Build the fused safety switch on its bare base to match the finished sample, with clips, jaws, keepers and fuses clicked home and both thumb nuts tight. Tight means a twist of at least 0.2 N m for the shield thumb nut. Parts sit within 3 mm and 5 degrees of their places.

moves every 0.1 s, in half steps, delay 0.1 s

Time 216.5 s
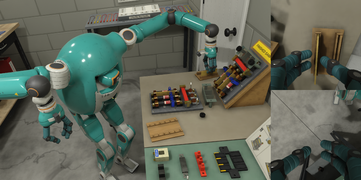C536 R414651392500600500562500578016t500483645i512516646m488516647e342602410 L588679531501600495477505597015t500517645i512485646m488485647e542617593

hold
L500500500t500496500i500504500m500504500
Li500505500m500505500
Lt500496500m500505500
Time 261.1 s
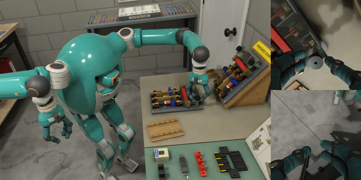C536 R414651392500600500562500578016t500483645i512516646m488516647e342602410 L557675464500600499587500450034t500525646i512475646m488474646e552627538

L500502500500380500500
L500502500500380500500i500501501m500503500
L500502500500378500500
L498502501500378500500e500496500
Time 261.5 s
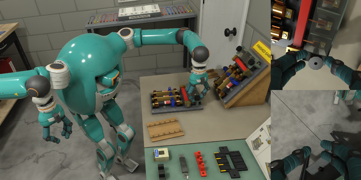C536 R414651392501600500562500578016t500483645i512516646m488516647e341602410 L557674465500600499593500536032t500525646i512477647m488474647e552627539

L498502501500380500500i500499500
L498502501500380500500
L497502499500378500500i500498500
L497502499500378500500e499496498
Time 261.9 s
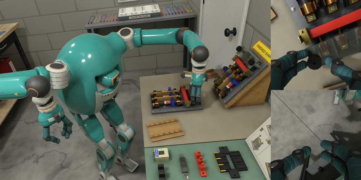C536 R414651392501600500562500578016t500483645i512516646m488516647e341602410 L557674465500600499530501595031t500525646i512477647m488477647e552627539

L499502498500380500500
L499502498500380500500
L499502498500378500500
L499502498500378500500e500498500
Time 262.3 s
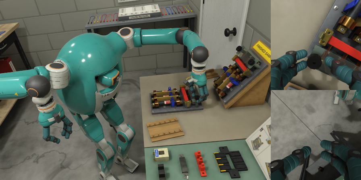C536 R414651392501600500562500578016t500483645i512516646m488516647e341602410 L557674465500600500454501589031t500525646i512476647m488477647e552627539

L499502498500378500500m500502499
L499500498500380500500
L501500497500380500500
L502500499500378500500e501496502
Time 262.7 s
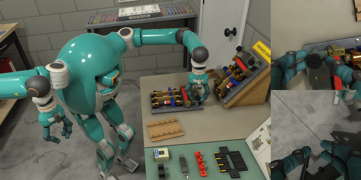C536 R414651392500600500562500578016t500483645i512516646m488516647e341602410 L556675464500600500400500509032t500525646i512476647m488476647e552627538

L501502508502376499500i500499500
L499500507500378500500t500495500i500504501m500503499
L494500502500380500500t500499500i500505500m500504499
L489502500501394502500i500505500m500503498e499498498
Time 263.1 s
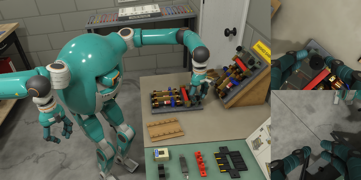C536 R414650392500600500562500578016t500483645i512516646m488516647e342602410 L558674464501600499431500428037t500524646i512477647m488462649e552627538

L479502502500436504500i500506500m500496498
L467500504501488506500i500505500m500496499
L460500504503548507500i500506500m500498499
L467498504503590507500i500506500m500499500
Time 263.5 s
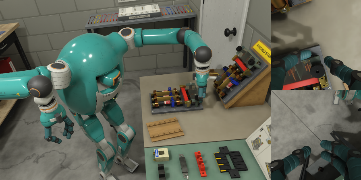C536 R415651392500600500562500578016t500483645i512516646m488516647e342602410 L561675464503600499466500406041t500524646i512484647m488449647e552626539

L481498502502608506500i500507499m500499500
L488502503502616504500t500495498i500509496m500502500e500498500
L493502499501620502500t500489496i500515494m500508500e500496500
L494502501501622502500t500484494i500519492m500513500
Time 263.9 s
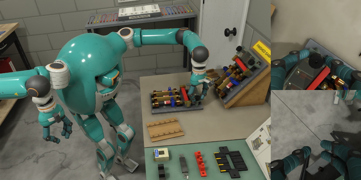C536 R414650392501600500562500578016t500483645i512516646m488516647e341602410 L557674465501600500411501455043t500523645i512480649m488447647e552627539

L494502501501622502500
L496502500499624503500t500488496
L495502498500626504500e500500500
L500500500501624502500t500487496i500520494m500504500
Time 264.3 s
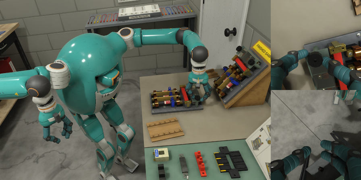C536 R414651392500600500562500578016t500483645i512516646m488516647e341602410 L557675465501600499408501540029t500517643i512482648m488459647e552627539

L500498500500622500500
L500500500500622500500t500490497i500517495m500501499
L500500500500622500500t500494499i500514496m500497500e500496500
L500500500500622500500t500492498i500515495m500497500
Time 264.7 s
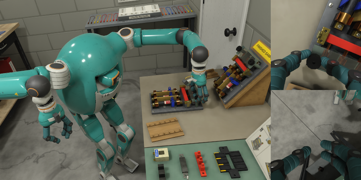C536 R414650392501600500562500578016t500483645i512516646m488516647e341602410 L557675465501600499475501597026t500516644i512483648m488462647e552627539

L502500499500622500500t500491497m500499500
L500502500501622502500t500494498i500512496m500497500
L496504502503622501500t500493497i500517494m500498500
L493506505504624500500t500491496i500521493m500499500e499498498
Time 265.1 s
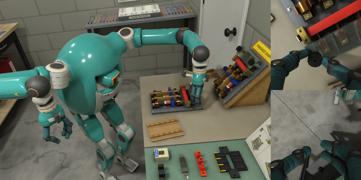C536 R414651392500600500562500578016t500483645i512516646m488516647e341602410 L558674464501600498559501581032t500518645i512478650m488460647e552627539

L490506513506624499500t500489496i500524492m500503500e500496500
L491506524508626499500t500488496i500525492m500504500e501500502
L496506535508626499500t500488496i500527491m500507500e502502510
L508506542510626498500t500492497i500525491m500507499e502500510
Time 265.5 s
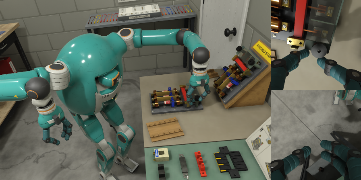C536 R413651391500600500563499578016t500483645i512516646m488516647e341602410 L556674458500600495600500505021t500509642i512481650m488461647e552627536

L520510550513624494500t500494498i500523491m500507499e503500512
L507500510498490501500t500495499m500506499 B500500500
Lt500496499m500505499
Lt500496500i500513494
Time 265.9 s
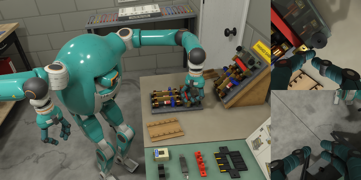C536 R412651391501600500563499578016t500483645i512516646m488516647e341602410 L551674458498600493586498449002t500500639i512495647m488468646e552628536

Lt500495499i500515494m500503499
hold
L503500503t500497500i500514495m500501501
Lt500502502i500508497m500496501
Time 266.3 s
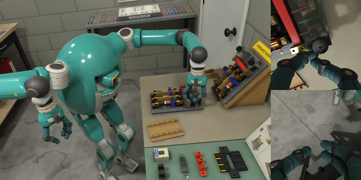C536 R413651392501600500562500578016t500483645i512516646m488516647e341602410 L553674458498600492594499465000t500499640i512497647m488472645e552628537

Lt500507505i500500499m500502502
Lt500513503i500492499m500513501
L502498499t500523503i500481500m500508501
L499494498t500523501i500479500m500501500
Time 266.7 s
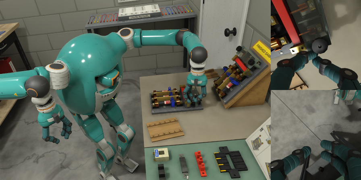C536 R413651392501600500563500578016t500483645i512516646m488516647e341602410 L553674458498600492594499465003t500504644i512495647m488474647e552628536

L497484497t500515500i500484500
L497478497500498500500t500506500i500493499
L499478498500490500500
L501484502502478499500
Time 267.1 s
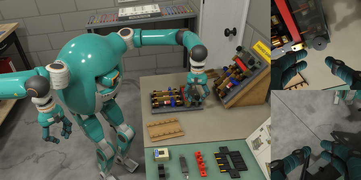C536 R413651392500600500563500578016t500483645i512516646m488516647e341602410 L553671458498600492594499465032t500526645i512476647m488476647e552627535

L502488504502460499500
L501490502502442499500e499486503
L501490502501430497500
L502492504499426498500
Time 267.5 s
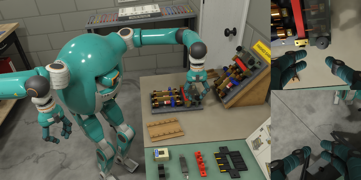C536 R413651392501600500563500578016t500483645i512516646m488516647e341602410 L553668458500600493600499493034t500526645i512475646m488475647e551624535

L502496504500424500500
L503496503500422500500
L501496502502422499500
L501496502502424499500e498490495
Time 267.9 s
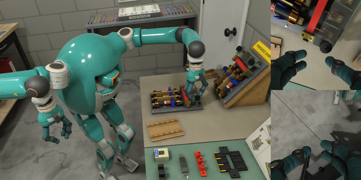C536 R413651392500600500563500578016t500483645i512516646m488516647e341602410 L554666459505600495588498547034t500526645i512475646m488475647e551623535

L503496503500424500500
L503498503500422500500
L502498504500422500500
L502498504500422500500
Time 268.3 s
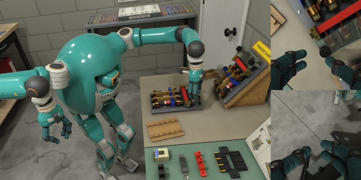C536 R413651392500600500563500578016t500483645i512516646m488516647e341602410 L554666459507600498555498584034t500526645i512475646m488475647e551622534

L503498503500424500500
L503498501500424500500e498494495
L501498502498424501500
L502500504498422501500
